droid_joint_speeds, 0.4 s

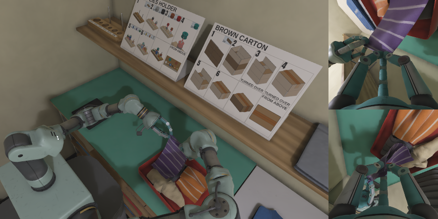R joints 119 41 -119 100 130 -63 -114, 556 -160 201, 22 35 -91, -97 3 -23, 2, tips 0 -7 147, 0 9 145, -10 7 148. L joints 59 26 -45 102 -120 72 137, 559 -33 203, 26 -84 -47, 1 49 -87, 0, tips 0 7 148, 6 -2 148, -9 -5 149. Torso joints 294. Base. Camera 47 -437 1043, 53 46 -71, 70 -71 6

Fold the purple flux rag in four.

[0.00, -0.01, 0.00, -0.01, 0.00, 0.00, 0.01, 0.74, 0.000, 0.000, 0.000, 0.000, 0.000, 0.000, 0.000, 0.000, 0.000, 0.00, 0.00, 0.00, -0.01, 0.00, 0.00, -0.01, 0.70, 0.000, 0.000, 0.000, 0.000, 0.000, 0.000, 0.000, 0.000, 0.000, 0.000, 0.000, 0.000, 0.000]
